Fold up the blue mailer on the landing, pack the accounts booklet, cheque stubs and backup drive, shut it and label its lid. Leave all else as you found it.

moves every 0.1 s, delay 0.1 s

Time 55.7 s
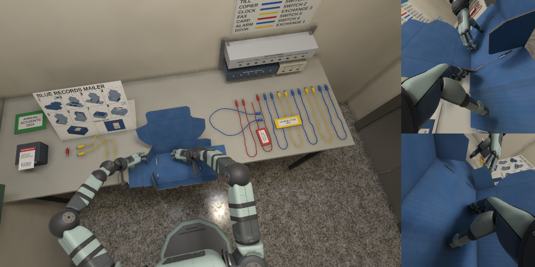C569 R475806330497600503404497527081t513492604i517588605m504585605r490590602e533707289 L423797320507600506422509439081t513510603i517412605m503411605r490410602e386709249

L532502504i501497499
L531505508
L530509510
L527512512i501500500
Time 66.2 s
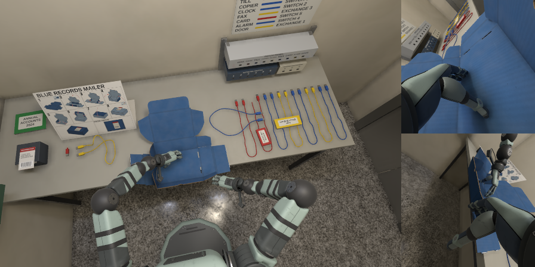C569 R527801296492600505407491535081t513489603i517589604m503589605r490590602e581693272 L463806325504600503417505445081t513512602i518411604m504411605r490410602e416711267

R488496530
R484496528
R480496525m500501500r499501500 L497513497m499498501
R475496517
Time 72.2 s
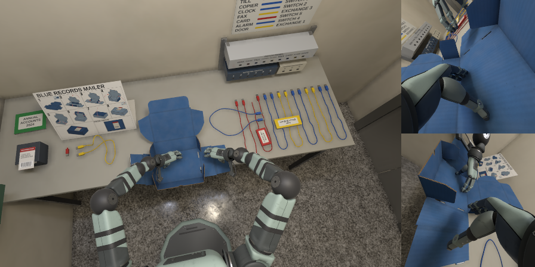C569 R518790327492600505407491535081t513489603i518588605m503590605r489590602e569692279 L463806325504600504416506445081t512515600i518411604m503410605r490410602e415711267

hold
hold
R500500501
R501500502 Lm498497501
hold
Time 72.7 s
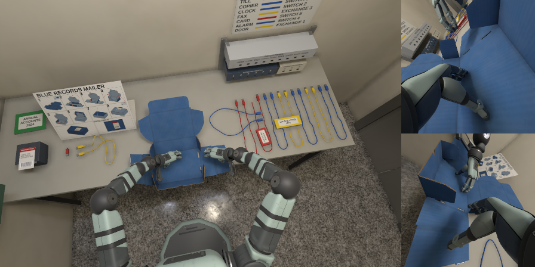C569 R518790327492600505407491535081t513489603i518588605m503590605r489590602e569692279 L463806325504600504416506445081t512515600i518411604m503410605r490410602e415711267

hold
hold
R498485502498501502500t500497499i500504498m500502499r500503498e507495494
R496471503495503505500t500494497i500507496m500506497r500506496e511491490
R495477504492506509500t500491495i500511494m500509495r500508495e510499494
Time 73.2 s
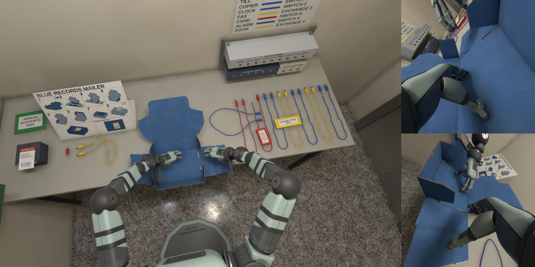C569 R518787327491600504407490536081t513489603i518588605m503590605r489590602e570691278 L463806325504600504416506445081t512515600i518411604m503410605r490410602e415711267

R494491506491508511500t501490494i500513492m500511493r500511493e509511501
R493499508490508512500t500490493i500514491m500511492r500511493e510518504 Lm498497502
R493500508489508512500t500489492i500513490m500511492r500511492
R493500507489508512500t498491492i500512490m500509493r500509493
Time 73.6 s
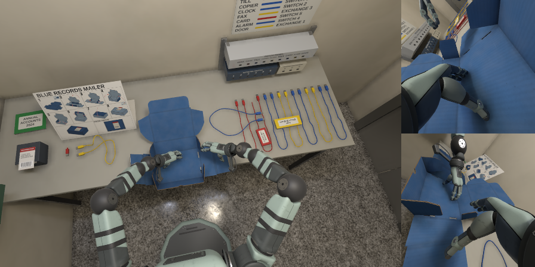C569 R515781329475597492414481547081t513478597i518599600m503602598r489602595e574694277 L463806325504600504416506445081t512515600i518411604m503410605r490410602e415711267

R493500506490508512500t500494494i500508492 Lm498496501
R493501507490508512500i500503496
R493501507490508512500
R493500507490508512500
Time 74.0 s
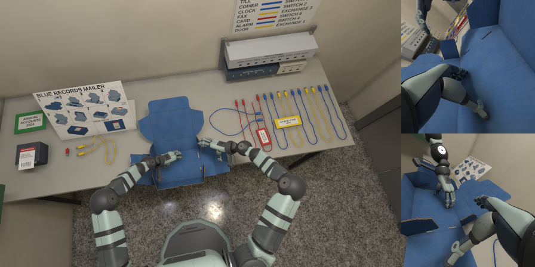C569 R511781332457588482424475561081t512469589i518610590m503611591r489611588e578703278 L463806325505600504416506445081t512515600i518411604m503410606r490410602e415711267

R493500506490508512500
R493501506490508512500
R493501506489508513500
R493501506489508512500 Lm498496500
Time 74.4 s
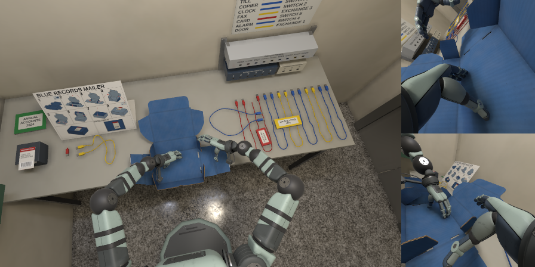C569 R508780334439575476438473573081t513468589i518610590m503611591r489611588e580712279 L463806325505600504416506445081t512515600i518411604m503410606r490410602e415711267

R493501506490508512500
R492501506490508512500
R492502506490508512500
R492501506490509512500
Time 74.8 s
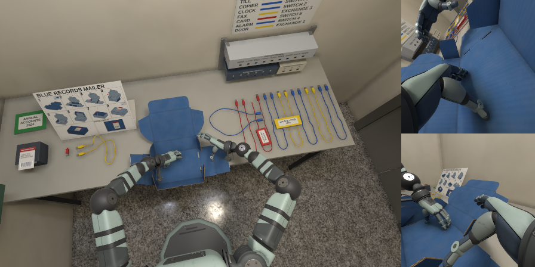C569 R504780336423558473452475584081t513468589i518610590m503611591r489611588e581721280 L463806325505600504416506445081t512515600i518411604m503410605r490410602e415711267

R492501505490509512500
R492501505490508512500
R492502505490508512500
R492502505489508512500
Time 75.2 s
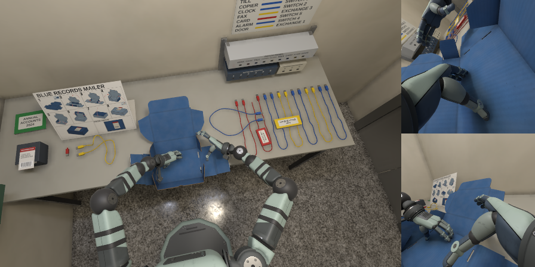C569 R500779339411539477468481593081t513468589i518610590m503611591r489611588e580729280 L463806325504600504416506445081t512515600i518411604m503410605r490410602e415711267

R492502505489508512500
R492505504489508511500
R493510502489507509500
R497512496492504505500
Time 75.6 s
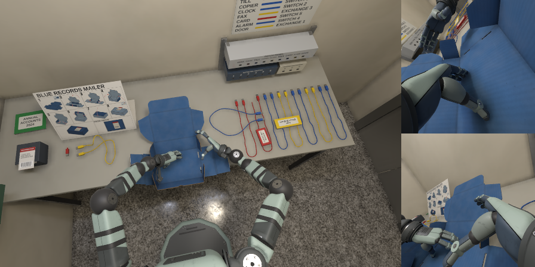C569 R497780341403519484482493598081t513468589i518610590m503611591r489611588e579736280 L463806325504600504416506445081t512515600i518411604m503410605r490410602e415711267

R501512488496501502500 Lm498497500
R503507482500500501500
R504502479503500500500
R504501478503500500500
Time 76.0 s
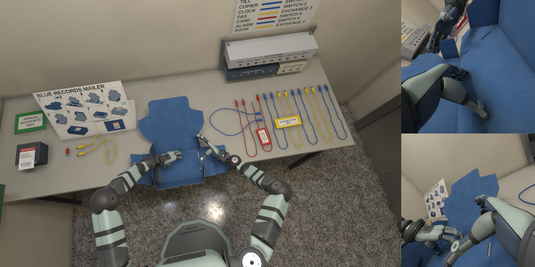C569 R496784336402513486486498599081t513468589i518610590m503611591r489611588e580739278 L463806325504600504416506445081t512515600i518411604m503410605r490410602e415711267

R504503477502500500500
R504505477501500500500r500499501 Lm498497501
R504506478e511503491
R503507479r498498501 L498512498m499497502
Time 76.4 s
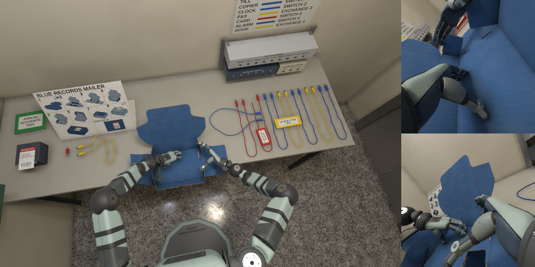C569 R498785326402513487486494599081t513468589i518610590m503611591r491612587e585738275 L463806325504600504416505445081t512515600i518411604m503410604r490410602e416711267

R503507482500500500500
R502504490r497498501
hold
Lm498497501
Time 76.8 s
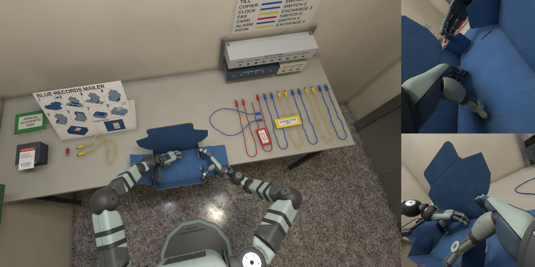C569 R499787318402513487486494599081t513468589i518610590m503611591r491611587e588739272 L463806325504600504416506445081t512515600i518411604m504410605r490410602e415711267

Rr497499501
Rt500502502i500499502m500497502r498498502
R500502501501500501500t500505504i500495504m500494504r499495505
R501503503503500501500t500508507i500492507m500491507r499491507
R501503504503500500500t500510508i500490508m500490508r499489508
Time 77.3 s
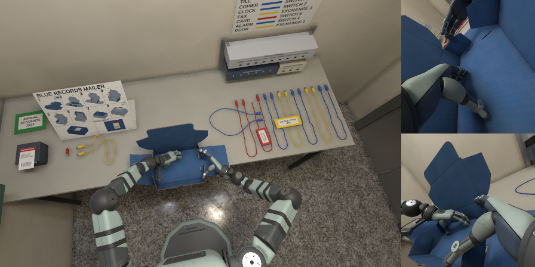C569 R499787318402513487486492599081t513470591i518608592m503608593r490610589e588740272 L463806325505600504416506445081t513515600i518411604m504410605r490410602e415711267

R501502504502500500500t500509506i500489507m500489507r499488508
R501503504t499506504i500488507m500489507r499488508 Lm497497501
R501503504501500501500t499505502i500488506m500488505r498488507
R501502504t499505503i500489505m500488504r498488504
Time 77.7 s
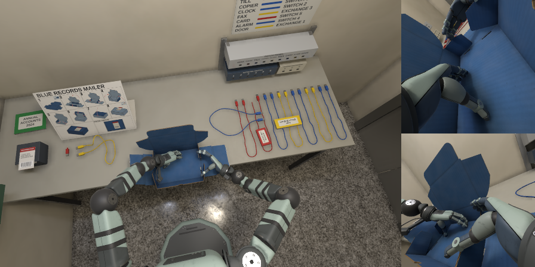C569 R500788320402513487486488598081t514480598i517595601m503596602r491598598e587741273 L463806325505600504416506445081t513515600i518411604m504410605r490410602e415711267

R500502504501500500500t498506503i500489502m500488501r498487502 Lt499500500
R500503504502500500500t498507503i500490501m500490500r499489501
R501503504503500501500t498507503i500491500m500490500r499490501
R501503505503500501500t498508502m500495500r499490500
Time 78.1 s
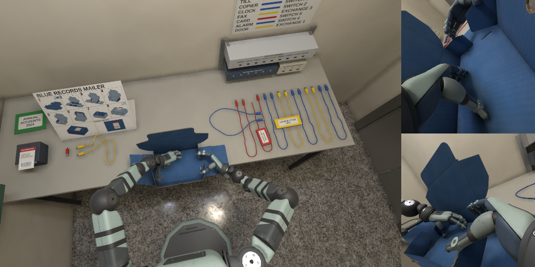C569 R500788321402513488486486598081t515487602i517581605m503581605r490584602e586742273 L463806325505600504416506445081t512515600i518411604m503410605r490410602e415711267

R500503505503500500500t498509501i500495500m500495500r499495500 L498513498
R499503504503500500500t498509501i500495500m500496500r499495500
R499503504504500501500t498509500r499496500 Lt501500500
R499504504504500501500
